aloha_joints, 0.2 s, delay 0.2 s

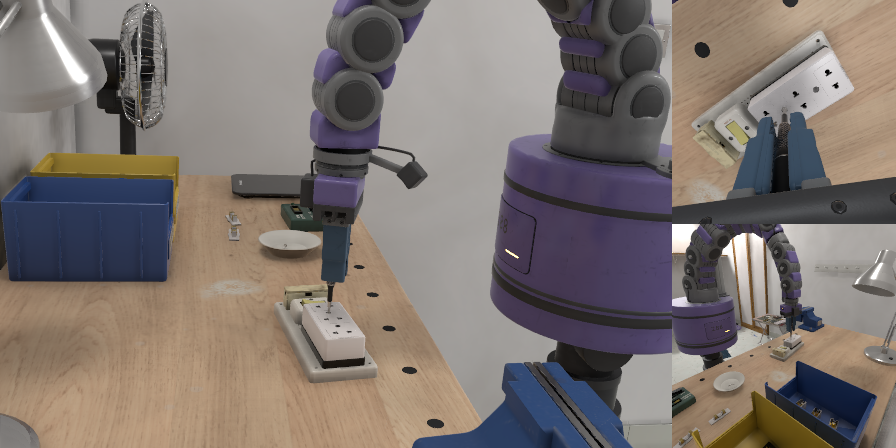R joints -14 14 -16 25 40 13 21, 473 216 113, 0 0 -100, 28 96 0, 14. Torso joints 202. Base. Camera 617 1092 443, -15 -94 -29, -99 14 6
[-0.245, 0.245, -0.284, 0.442, 0.694, 0.224, 0.359, 0.14, 0.202, 0.000, 0.000, 0.000]

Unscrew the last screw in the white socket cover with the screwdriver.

[-0.335, 0.252, -0.153, 0.450, 0.403, 0.199, -0.453, 0.04, 0.200, 0.000, 0.000, 0.000]
